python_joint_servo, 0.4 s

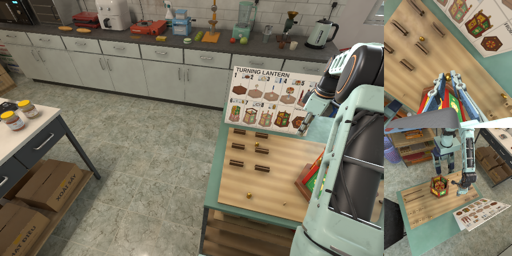R joints 11 49 -5 68 5 63 -77, 636 -154 163, 1 0 -100, 87 -50 1, 17. Torso joints 402. Base. Camera -2 155 720, 68 17 -71, 25 -97 0
arm.servo_j([0.199, 0.851, -0.092, 1.185, 0.081, 1.095, -1.342])
arm.gripper.move(0.017)
torso.move(0.402)
base.move(0.000, 0.000, 0.000)

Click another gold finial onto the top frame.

arm.servo_j([0.307, 0.654, -0.101, 1.348, 0.067, 1.141, -1.462])
arm.gripper.move(0.009)
